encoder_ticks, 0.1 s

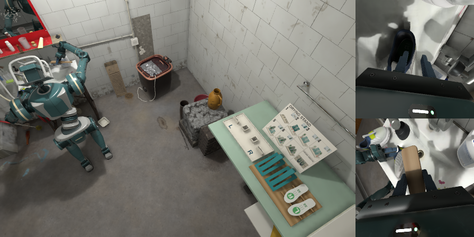R joints 93 39 -92 58 123 -73 -30, 620 -203 880, 13 58 -81, 73 -60 -32, 39. L joints 41 28 -56 88 34 -43 116, 599 64 697, 66 -44 -62, 58 -23 78, 34. Torso joints 253. Base. Camera -1416 -145 2292, 44 -34 -83, -61 -79 0
3105,2486,1004,2713,3453,1223,1709,39,2516,2366,1410,3051,2431,1564,3369,34,253,0,0,2048

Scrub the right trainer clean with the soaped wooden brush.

3104,2487,1005,2713,3453,1223,1709,30,2528,2327,1391,2967,2433,1614,3354,34,254,0,0,2048
